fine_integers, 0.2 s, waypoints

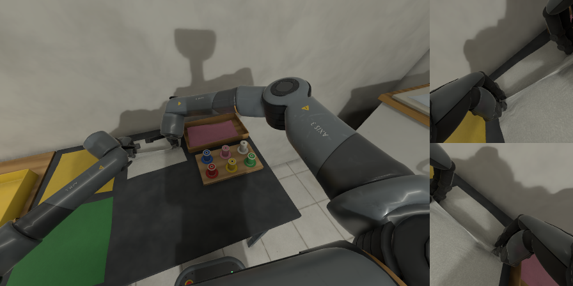R 635 67 12, 0 0 -100, 99 10 0, 0, tips 18 38 122, 24 50 123, 6 43 122, -14 43 56. L 614 252 2, 2 1 -100, -99 -10 -2, 0, tips 18 -44 120, 24 -57 125, 6 -53 123, -14 -43 57. Base. Head -12 48. Camera 128 -16 553, 65 -14 -74, -21 -98 0
63455,6744,1162,21003,23311,-42,0,1798,3815,12190,2379,5022,12324,560,4294,12222,-1355,4265,5612,61410,25156,192,-23203,20899,-110,0,1827,-4418,12046,2441,-5728,12476,560,-5312,12277,-1354,-4269,5658,0,0,0,-2079,8391

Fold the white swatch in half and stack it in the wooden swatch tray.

63414,6767,2267,20999,23321,-39,0,2057,6430,10917,2284,3780,11727,560,3312,11549,-1353,4268,5604,61296,25250,1472,-23229,20922,-15,0,2125,-6716,10946,2349,-4099,11830,560,-4254,11662,-1337,-4232,5677,-8,0,0,-2067,8388
